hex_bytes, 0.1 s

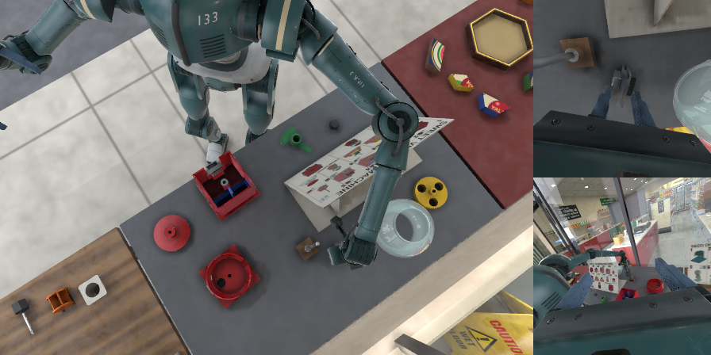R -462 607 305, 89 7 -44, -45 8 -89, 110. L 221 1068 41, 2 100 1, 97 -2 26, 35. Base. Camera 1145, 0 97 24, 100 0 0

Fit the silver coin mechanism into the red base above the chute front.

8008008008008008000007FE80182A800800800AF7800800800
